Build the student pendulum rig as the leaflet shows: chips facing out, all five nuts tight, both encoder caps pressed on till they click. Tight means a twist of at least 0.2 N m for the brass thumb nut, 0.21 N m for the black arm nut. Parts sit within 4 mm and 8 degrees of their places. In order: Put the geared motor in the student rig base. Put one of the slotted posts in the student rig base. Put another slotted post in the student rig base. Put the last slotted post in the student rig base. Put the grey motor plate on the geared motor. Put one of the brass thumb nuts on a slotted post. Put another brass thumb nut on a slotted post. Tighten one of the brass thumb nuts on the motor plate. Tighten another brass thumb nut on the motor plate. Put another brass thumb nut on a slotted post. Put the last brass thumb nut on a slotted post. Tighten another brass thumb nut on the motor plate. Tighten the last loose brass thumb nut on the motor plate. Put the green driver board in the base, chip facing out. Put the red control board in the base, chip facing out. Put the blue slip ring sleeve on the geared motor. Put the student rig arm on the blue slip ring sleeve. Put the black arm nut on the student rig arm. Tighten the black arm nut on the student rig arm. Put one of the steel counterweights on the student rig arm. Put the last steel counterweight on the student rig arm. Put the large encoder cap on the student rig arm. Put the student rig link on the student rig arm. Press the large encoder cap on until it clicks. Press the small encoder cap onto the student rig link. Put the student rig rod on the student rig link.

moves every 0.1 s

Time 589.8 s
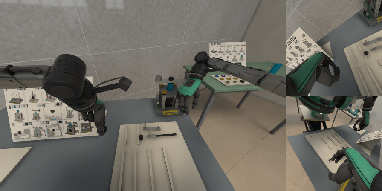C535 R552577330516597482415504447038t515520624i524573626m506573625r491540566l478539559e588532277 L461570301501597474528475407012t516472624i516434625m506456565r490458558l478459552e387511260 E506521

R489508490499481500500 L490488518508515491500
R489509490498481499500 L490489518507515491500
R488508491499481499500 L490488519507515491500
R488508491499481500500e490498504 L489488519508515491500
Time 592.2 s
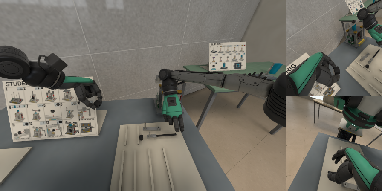C535 R538588319527596496481502402043t515516625i523580627m506567622r491540566l478539559e574527282 L452559320524597493473500404012t516472624i516434625m506456565r490458558l478459552e374530241 E506521

Rt500473500i495527499m500473461
Rt500476497i494521496m501482457
Ri495511497m501493473
hold
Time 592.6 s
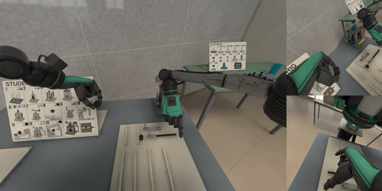C535 R538588319527596496481502402070t515489623i516605624m506543576r491540566l478539559e574527282 L452559320524597493473500404012t514472624i516434625m506456565r490458558l478459552e374530241 E506521

Rm500500497
hold
Lt502492498 B500501501
B497507509
B493516523
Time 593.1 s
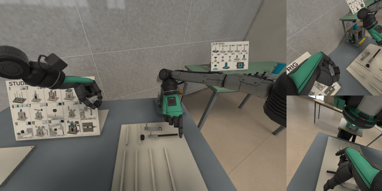C535 R537588319527596496481501402071t515488623i515605624m506544575r491540566l478539559e574527281 L452559320523597493473500404011t515472624i516434625m506456565r490458558l478459552e374530242 E506521

B489522532
B490521530
B494513518
B502509513
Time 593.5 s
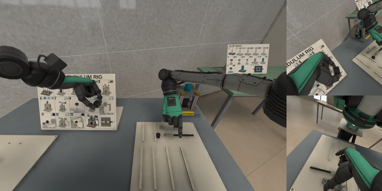C535 R538587319528596497481502402071t515488623i515605624m506544575r491540566l478539559e576527282 L452559321525597494473501404011t515472624i516434625m506456565r490458558l478459552e376531242 E506521

B510515520
B516524530
B517526531
B512518522
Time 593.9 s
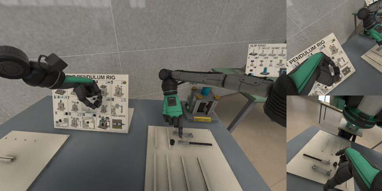C535 R538588318528596496481501402071t515488623i515605624m506544575r491540566l478539559e577527279 L452560320524597493473500404011t515472624i516434625m506456565r490458558l478459552e377530241 E506521

hold
hold
hold
hold
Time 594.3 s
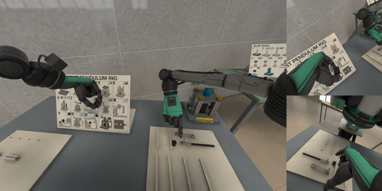C535 R538588319527596497481502402071t515488623i515605624m506544575r491540566l478539559e573527282 L452559321523597494473500404011t515472624i516434625m506456565r490458558l478459552e373531242 E506521

hold
hold
hold
hold
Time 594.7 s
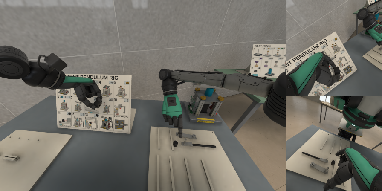C535 R538588319527596496481502402071t515488623i515605624m506544575r491540566l478539559e574527282 L452559320524597493473500404011t515472624i516434625m506456565r490458558l478459552e374530242 E506521

hold
hold
R500503498499500501500t500502501i500492502 L499499501500500499500
R501507496t500508502i500487502 L500497500
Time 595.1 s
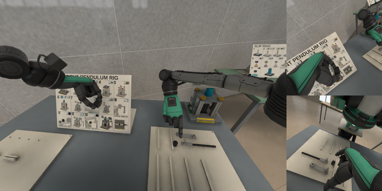C535 R538589318527596496481501402068t515489623i515600625m506544575r491540566l478539559e574527281 L452559321525597493473500404011t515472624i516434625m506456565r490458558l478459552e374530241 E506521

R502511497t500511501i500485501 L501497500500500499500
R502512499t500513501i500489500
R501508500i500490500
Ri500489500
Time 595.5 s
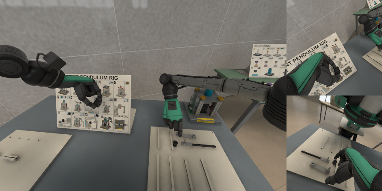C535 R539593318527596496481501402045t515504626i515584626m506544575r491540566l478539559e575530282 L452558321525597493473500404011t515472624i516434625m506456565r490458558l478459552e374530241 E506521

R500500499500500501500t500503499i500489500
Rt500507499i500489499
Rt500509500i500494500
Rt500509500i500495500
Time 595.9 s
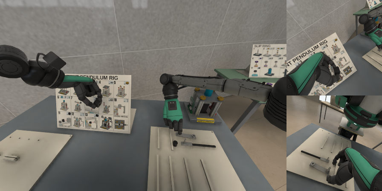C535 R539593318526597495481501402032t515511625i515573625m506544575r491540566l478539559e575530282 L452558321525597493473500404011t515472624i516434625m506456565r490458558l478459552e374530241 E506521

Rt500510500
Rt500510500
Rt501500500i500497500
Rt501510498i501487497m500500498r499500499l501500499
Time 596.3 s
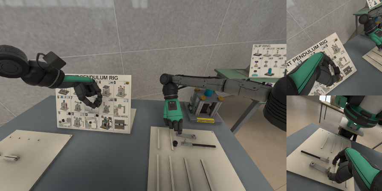C535 R538593318526597495481501402023t515519625i515569625m506544574r491540566l478539559e575530281 L452558321525597493473500404011t515472624i516434625m506456565r490458558l478459552e374530241 E506521

R500501500t500503500i499500500m500500499r499500500l501500500
R502509502501501500500t500508499i500496499
R505519503t499500500i499506501m500500501r500500501l500500501
R506524503501501501500
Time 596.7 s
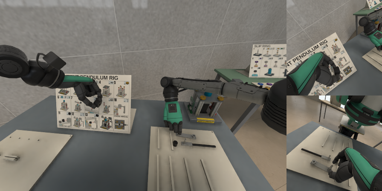C535 R540598319526597496480501402015t515525624i515567625m506544574r490540566l479539560e575532282 L452558321525597493473500404011t515472624i516434625m506456565r490458558l478459552e374530241 E506521

R505525502501501501500e500509501
R503522501501501500500
R502517500i500501500
R501509500
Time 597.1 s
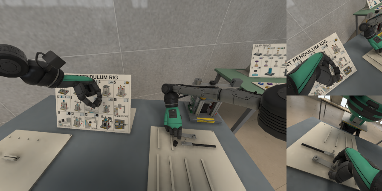C535 R541606319525597496479502402017t515524624i515569625m506544574r490540566l479539560e575536282 L452558321525597493473500404011t515472624i516434625m506456565r490458558l478459552e374530241 E506521

hold
Rt500504500i500497500
hold
hold
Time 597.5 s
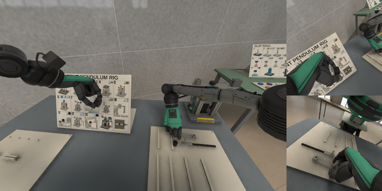C535 R541606319525597496479502402014t515526624i515568625m506544574r490540566l479539560e575536282 L452558321525597493473500404011t515472624i516434625m506456565r490458558l478459552e374530242 E506521

Rt500504500i500496500
hold
Rt500503500i500496500
Rt500503500i500495500
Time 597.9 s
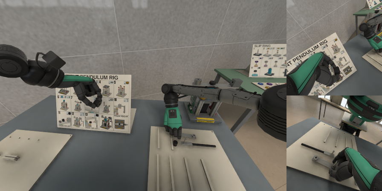C535 R541606319525597496479502402010t515530624i515567626m506544574r490540566l479539560e575536282 L452558321525597493473500404011t515472624i516434625m506456565r490458558l478459552e374530242 E506521

Rt500503500i500495500
Rt499503501i500494500
Rt499503500i500493499
Rt500504500i501492499
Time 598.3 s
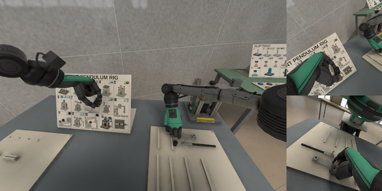C535 R541606319525597496479501402006t515533625i515564626m506544574r490540566l479539560e575536282 L452558321525597493473500404011t515472624i516434625m506456565r490458558l478459552e374530242 E506521

Rt500505499i501492499
R501502501t500503499i500495499
R502501501t500507498i501491497m500500498r500500498l500500498
R502500501t501511496i502487495m500500497r500500497l501500497
Rt501512496m500500497r500500497
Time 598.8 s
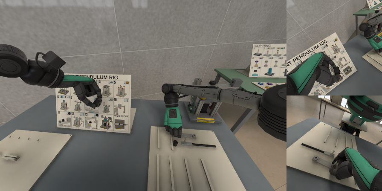C535 R541606319525597496479502402004t515534624i515562625m506544572r490540564l479539558e575536282 L452558321525597493473500404011t515472624i516434625m506456565r490458558l478459552e374530241 E506521

Rm500500497r500500497l501501497
Rt501508498i501492498m500500497r500500497
Rt500505499i500495499m500500497r500500497l500500498
Rm500500497r500501497l500500498
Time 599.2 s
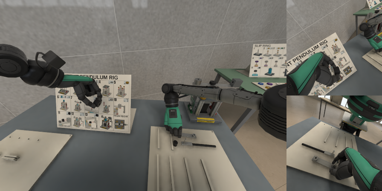C535 R541606319525597497479502402004t515534624i515562625m506544569r490540561l479540555e575536282 L452558321525597493473500404011t515472624i516434625m506456565r490458558l478459552e374530241 E506521

Rm500500497l500501498
Rm500500499l500501499
hold
Rt500503499i500497499
Rt500501500i500500501
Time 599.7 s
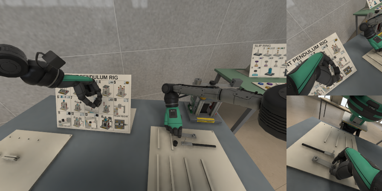C535 R541606319525597497479502402005t515534624i515563626m507544567r490541559l478541553e575535282 L452558321525597493473500404011t515472624i516434625m506456565r490458558l478459552e374530241 E506521

Rt500499500i500501500
Rt500498500i500501500
Rt500497500i500502499
Rt500497500i500503500
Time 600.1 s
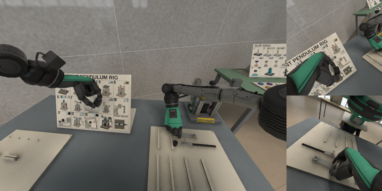C535 R541606319525597497479502402008t515531625i515565625m507544567r490541559l478541553e575535282 L452558321525597493473500404011t515472624i516434625m506456565r490458558l478459552e374530241 E506521

Ri500503500
Rt500498500i499500500r500500501
R500500500498500501500
R501501501494500501500i500499500
R501501501494500501500t501506500i501494500m500500508r500499507l501498506
